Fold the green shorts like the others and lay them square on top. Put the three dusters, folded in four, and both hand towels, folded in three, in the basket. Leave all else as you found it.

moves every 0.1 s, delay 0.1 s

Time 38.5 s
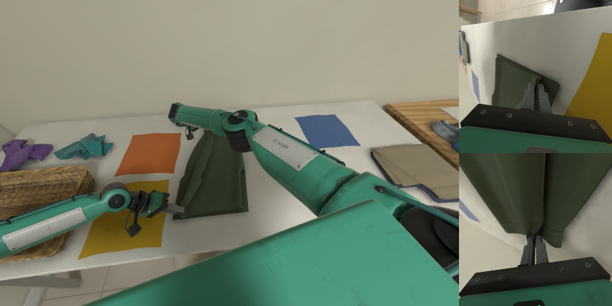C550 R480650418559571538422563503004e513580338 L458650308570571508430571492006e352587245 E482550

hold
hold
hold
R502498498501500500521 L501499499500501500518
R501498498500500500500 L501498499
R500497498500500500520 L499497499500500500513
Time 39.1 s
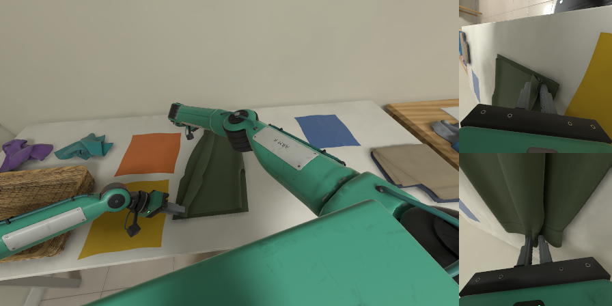C550 R480650418559571538422563503023e513580338 L458650307570571508430571493024e352587245 E482550

R493496497500500501500 L492496499
R486494496500499502500 L484496498500500500503
R480493493501499504500 L477495497
R479491493501499505505 L474494496500500501503
R486489494500498506500 L481491498500500502500
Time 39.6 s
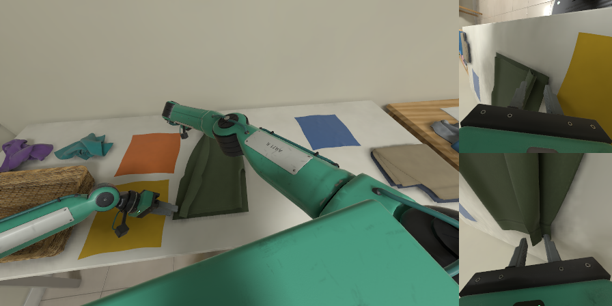C550 R472647417556573539420560503038e507580334 L449648307570571508430571493038e350585239 E482550

R495486494499498508503 L489487500499500503503
R502481495498498510500 L493482503499500507500
R502477494498498511503 L494478504499500510503e498482510
R501475493498499511500 L495476504499500512500
R501476493497499511500 L497476504499500512500
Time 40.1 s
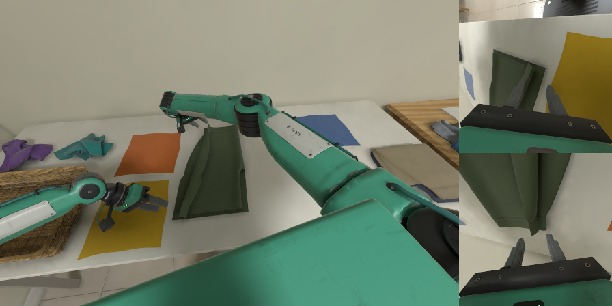C550 R468638415541582539411546499044e521571344 L443639308561579507422562491044e347578237 E482550

R502480495497499510500 L499479504499500510500
R503485497498499507500 L500484504499500508500
R502491498499499504500 L501491502
hold
hold
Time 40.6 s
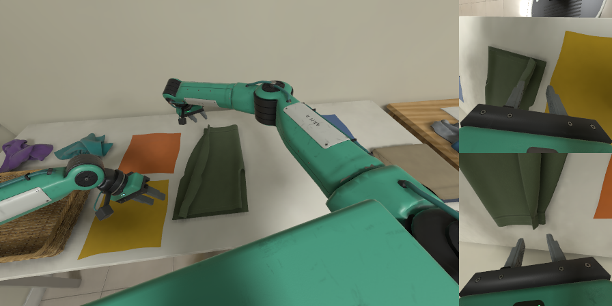C550 R468631413529588537406533496044e533565349 L442631310550586506414550491044e347571244 E482550

hold
R502499499
hold
R503499499 L503499499
R504500499 L504499500
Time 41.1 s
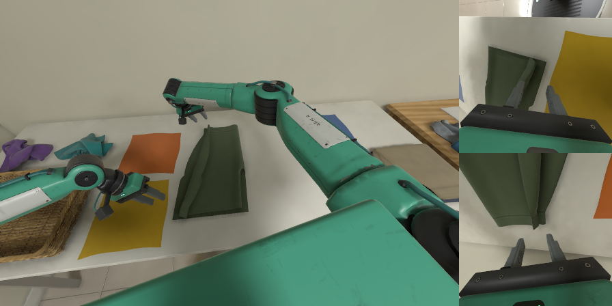C550 R469631413530588537406533496044e534565349 L442631310550586506414550491044e348572244 E482550

hold
hold
hold
R507498495499496500504 L499499499501501501500
R513499491497492501510 L496498500502502501500
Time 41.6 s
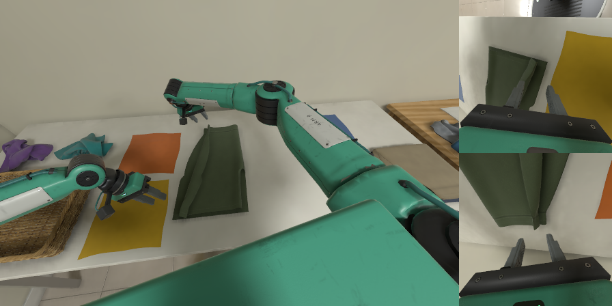C550 R470631412529588537406534493048e537564350 L442631310550587506414550491044e348572244 E482550

R519499489496489502500 L495497501502503501500
R520500486495487502505 L493497502503504501500
R519500483494486502500 L492496502503505502500
R517501481494485502505 L491496501503505502500
R515501481494485501500 L491496501503506502500
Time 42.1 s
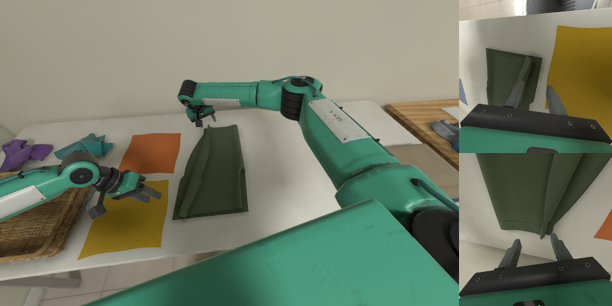C550 R478631405518592535409529470064e552563353 L438630311548587506412548500044e347571242 E482550

R514502480494486501506 L491496502503506503500
R513503480494487501500 L491496502503506503500
R512503479494486501505e520508499 L491496502503506503500
R510503478493486501500e520507498 L491496502503507503500
R509504477494486500506 L491495501503507503500
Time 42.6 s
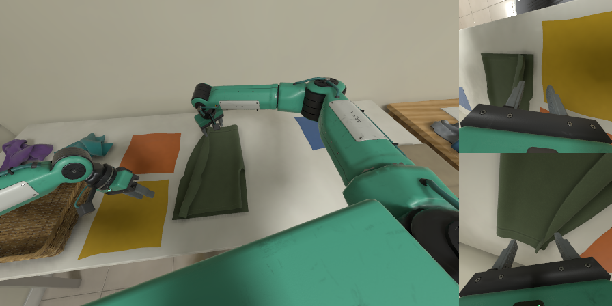C550 R485633394507596527421522443075e568564353 L432628312545589506411544513044e346569241 E482550

R508505477494486500500 L491495501503507504500
R507505476494487500505 L491495501503508504500
R507505476494487500500 L491495501503508504500
R505506475494486500505 L490495502503508504500
R505507475494487500500 L490495502502508504500
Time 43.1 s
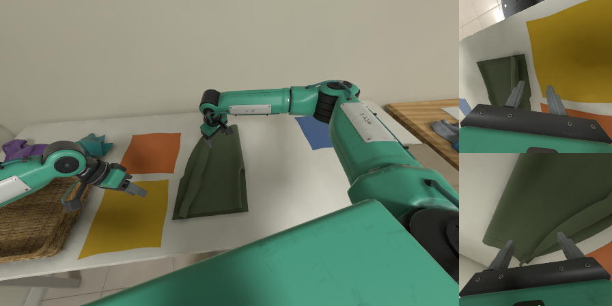C550 R489636381501598517438515423091e577566352 L427625313539592505411536528044e346567240 E482550

R504507474494487500505 L490495501502508504500e500492503
R504508474494486499500 L490495501503508504500e500492502
R503510472494486499500 L490494501503509505500e500496502
R500516468494485499500 L490494501503510506500
R497521466494485499504 L490494501503510507500
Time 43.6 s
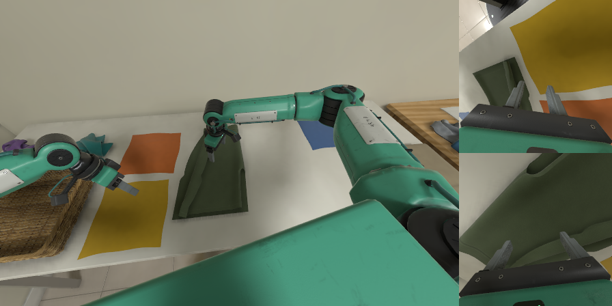C550 R490641367499600506461505408096e581568351 L421623314532595503415527545044e345564240 E482550

R494522472495489499500 L491494501502509505500
R491520481497493499500 L492495500502508503500
R489516489 L494496500502506502500
R489510494 L496497500501504501500
R494504497
